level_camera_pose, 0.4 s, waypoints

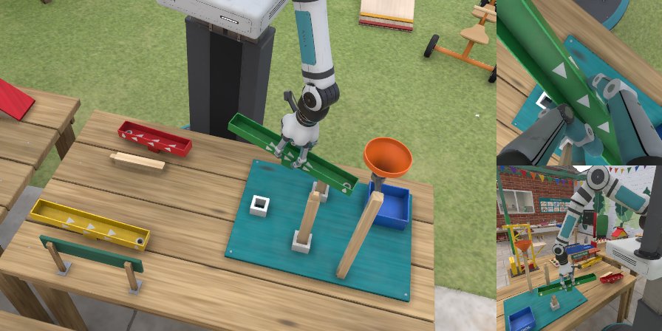R 179 1015 883, -17 97 15, 84 23 -50, 69, tips 0 28 100, 30 -11 153, 31 38 153, -31 39 153, -31 -10 153. Base. Camera 1193, 5 78 62, 100 -6 0
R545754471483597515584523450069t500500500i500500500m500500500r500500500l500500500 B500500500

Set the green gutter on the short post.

R566752463480598506594521474053i488504496m490494499r510494499l512504496
